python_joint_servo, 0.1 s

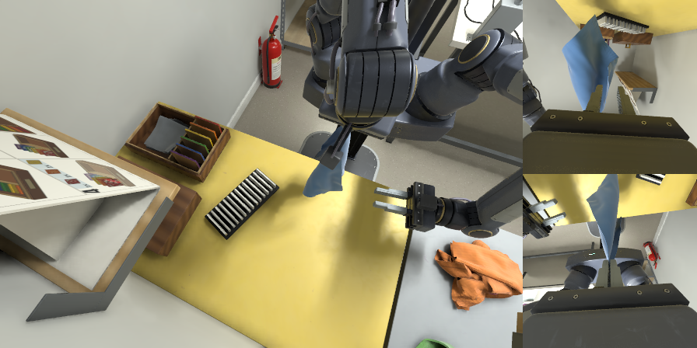R joints -43 39 -29 73 8 104 20, 405 -53 391, -46 1 -89, -2 -100 0, 2. L joints 5 59 -25 108 83 91 9, 434 92 194, 17 -98 -4, 99 17 0, 27. Torso joints 585. Base. Camera 740 -70 801, -36 -21 -91, -43 90 -4
right.servo_j([-0.757, 0.681, -0.514, 1.271, 0.144, 1.818, 0.354])
right.gripper.move(0.002)
left.servo_j([0.082, 1.031, -0.442, 1.883, 1.446, 1.595, 0.159])
left.gripper.move(0.027)
torso.move(0.585)
base.move(0.000, 0.000, 0.000)

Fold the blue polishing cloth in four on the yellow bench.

right.servo_j([-0.759, 0.672, -0.525, 1.283, 0.166, 1.807, 0.401])
right.gripper.move(0.000)
left.servo_j([0.083, 1.034, -0.440, 1.883, 1.452, 1.593, 0.155])
